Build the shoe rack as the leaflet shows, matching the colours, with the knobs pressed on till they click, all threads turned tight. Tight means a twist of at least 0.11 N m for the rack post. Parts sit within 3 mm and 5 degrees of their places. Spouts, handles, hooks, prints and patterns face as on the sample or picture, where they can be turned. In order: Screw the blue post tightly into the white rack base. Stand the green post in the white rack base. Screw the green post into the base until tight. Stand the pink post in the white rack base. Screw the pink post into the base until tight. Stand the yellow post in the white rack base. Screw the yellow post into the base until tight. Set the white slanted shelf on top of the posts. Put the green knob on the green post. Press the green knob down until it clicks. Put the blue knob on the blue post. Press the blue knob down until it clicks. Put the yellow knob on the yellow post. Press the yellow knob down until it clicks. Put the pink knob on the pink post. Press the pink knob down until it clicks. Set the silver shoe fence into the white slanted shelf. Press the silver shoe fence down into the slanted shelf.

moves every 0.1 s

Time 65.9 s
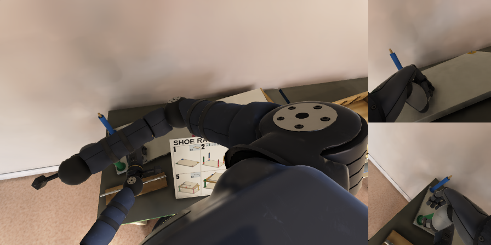C556 R416651303500600501459500591034t515522624i521571626m504571626r487572622l472577609e496597323 L451684333512581557538549422000t521456580i517454624m506457574r490460566l478462560e428627217 E460556

R534502510t500501500e528503518 Li502509496
R545503520e539502524 Li502510496
R540503523m500500499e537500522 Li501509496
R514503527m499493498e519496514 Li500508496
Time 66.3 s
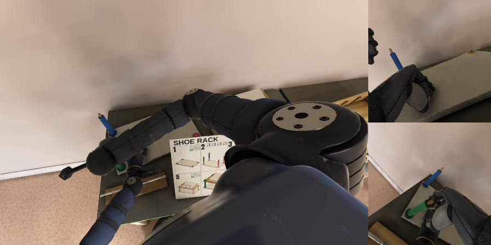C557 R430651310499600500459499591037t515523624i522576626m504573626r487572622l472574609e509598331 L450684332512582557538549422000t521456580i519455624m506457574r490460566l478462560e428627217 E460556

R486501526i499494499e498493504 Li499506497
R467501510i500499499m500499500e478495492 L497517497
R462502486e467500481 Li501508497
R466501466i500501500m500501500e464504473
